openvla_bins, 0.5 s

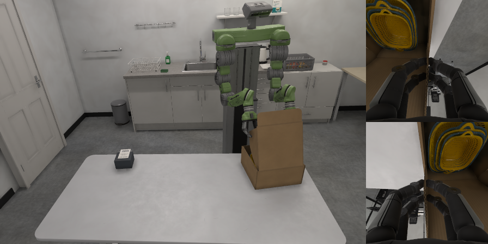R 426 83 1496, 9 99 -4, 100 -9 3, 0, tips 18 -9 146, 18 4 146, -18 4 146, -18 -9 146. L 693 55 1512, 11 99 -4, 99 -11 9, 0, tips 18 7 146, 18 -6 146, -18 -7 146, -18 6 146. Base. Camera 1102, -6 -88 -47

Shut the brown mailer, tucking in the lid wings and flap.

128 152 175 67 136 126 1 128 128 128 128 128 128 128 128 128 128 128 128 128 152 175 66 134 124 0 128 128 128 128 128 128 128 128 128 128 128 128 128 128 128
